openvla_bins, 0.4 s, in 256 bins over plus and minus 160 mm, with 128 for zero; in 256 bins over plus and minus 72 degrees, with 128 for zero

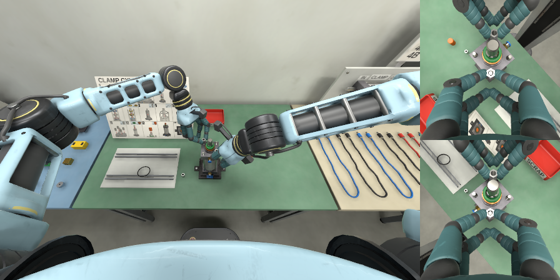R 37 52 490, -33 28 90, 66 -62 43, 7, tips 19 -11 130, 19 12 130, -19 6 128, -19 -5 128. L -37 -8 534, 33 76 56, -66 61 -44, 7, tips 18 12 130, 19 -11 130, -19 -6 128, -19 5 128. Base. Head 0 54. Camera 622, 0 -58 -81

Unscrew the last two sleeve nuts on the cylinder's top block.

130 124 130 128 110 104 21 128 115 133 128 148 138 128 144 136 128 112 136 126 131 125 128 111 104 22 128 142 134 128 109 137 128 114 135 128 142 135 128 128 128 128 128
